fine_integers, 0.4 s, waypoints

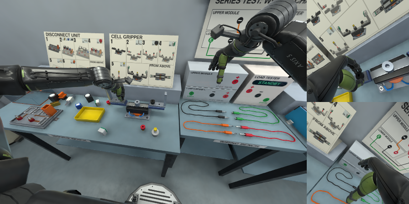R 555 -200 303, 0 0 -100, 100 0 0, 96, tips 15 -12 123, 21 106 124, 4 106 125, -13 107 122, -28 104 102. L 530 269 123, -2 0 -100, -99 -16 2, 19, tips 17 -29 124, 24 -63 125, 6 -63 125, -10 -41 57, -22 -41 52. Base. Camera 105 12 531, 71 10 -70, 15 -99 0
55482,-19970,30270,-22185,-22208,15,9600,1495,-1195,12309,2112,10563,12425,395,10617,12530,-1255,10667,12163,-2815,10435,10223,53001,26865,12340,23905,-20254,-266,1879,1742,-2903,12412,2355,-6270,12519,582,-6294,12541,-964,-4076,5729,-2153,-4113,5163,0,0,0

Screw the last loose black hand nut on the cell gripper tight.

55468,-19954,30253,-22191,-22205,21,9600,1493,-1193,12310,2112,10562,12425,393,10616,12531,-1256,10666,12164,-2816,10434,10224,52916,27100,12234,16461,-26600,-130,439,1250,-3951,12111,2250,-5668,12322,587,-5734,12299,-1060,-4221,5586,-2117,-4101,5155,4,5,4
